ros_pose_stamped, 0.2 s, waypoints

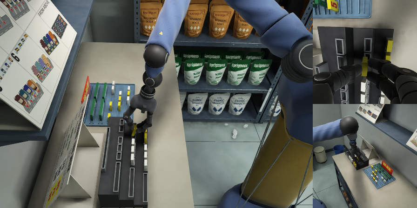R 232 -801 143, 18 -20 -96, -30 92 -25, 8, tips 0 -16 176, 15 14 178, -15 14 178. Base. Camera 947 -506 1037, -69 -20 -70, -32 95 5
pose: {position: {x: 0.2323, y: -0.8006, z: 0.1432}, orientation: {x: -0.163, y: 0.977, z: -0.114, w: 0.074}}
gripper: {position: 0.0076}
thumb: {thumb_x: 0.0000, thumb_y: -0.0162, thumb_z: 0.1762}
index: {index_x: 0.0152, index_y: 0.0144, index_z: 0.1779}
middle: {middle_x: -0.0152, middle_y: 0.0135, middle_z: 0.1782}
base: {forward: 0.0000, left: 0.0000, turn_left: 0.000}

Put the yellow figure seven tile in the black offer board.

pose: {position: {x: 0.2317, y: -0.7997, z: 0.1349}, orientation: {x: -0.172, y: 0.975, z: -0.121, w: 0.072}}
gripper: {position: 0.0000}
thumb: {thumb_x: 0.0000, thumb_y: -0.0081, thumb_z: 0.1731}
index: {index_x: 0.0152, index_y: 0.0100, index_z: 0.1766}
middle: {middle_x: -0.0152, middle_y: 0.0072, middle_z: 0.1759}
base: {forward: 0.0000, left: 0.0001, turn_left: 0.000}
